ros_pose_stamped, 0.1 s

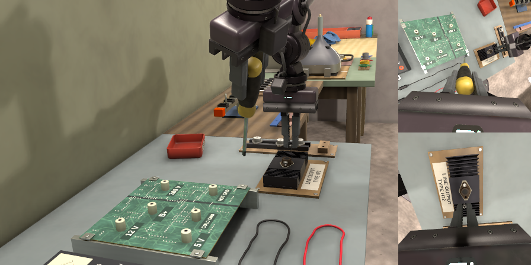R 430 -104 72, 0 0 -100, 98 -17 0, 8. L 485 220 274, 13 -49 -86, -58 -74 33, 30. Base. Camera 421 832 397, 21 -93 -30, -98 -20 -8
right_pose: {position: {x: 0.4300, y: -0.1040, z: 0.0720}, orientation: {x: 0.766, y: 0.642, z: 0.002, w: 0.002}}
right_gripper: {position: 0.0079}
left_pose: {position: {x: 0.4851, y: 0.2199, z: 0.2737}, orientation: {x: 0.924, y: -0.281, z: 0.138, w: 0.221}}
left_gripper: {position: 0.0304}
base: {forward: 0.0000, left: 0.0000, turn_left: 0.000}

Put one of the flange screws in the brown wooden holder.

right_pose: {position: {x: 0.4040, y: -0.1499, z: 0.0719}, orientation: {x: 0.767, y: 0.642, z: 0.000, w: 0.001}}
right_gripper: {position: 0.0055}
left_pose: {position: {x: 0.4850, y: 0.2195, z: 0.2741}, orientation: {x: 0.924, y: -0.281, z: 0.138, w: 0.221}}
left_gripper: {position: 0.0003}
base: {forward: 0.0001, left: 0.0000, turn_left: -0.001}
